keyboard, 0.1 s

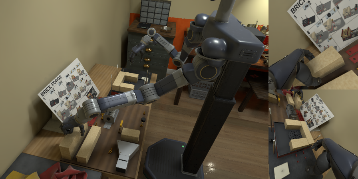R 69 638 1244, 0 100 0, -88 0 -48, 64, tips 15 7 124, 23 86 126, 6 86 126, -10 40 66, -21 39 60. L -249 734 596, 0 100 0, 98 0 -20, 70, tips 15 -4 124, 23 -89 125, 7 -89 125, -10 -40 66, -21 -39 60. Base. Camera 832, 5 59 80, 100 -8 0

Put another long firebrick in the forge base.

R> x1 L> x1 thumb 0 -3 0 index 0 2 0 middle 0 2 0
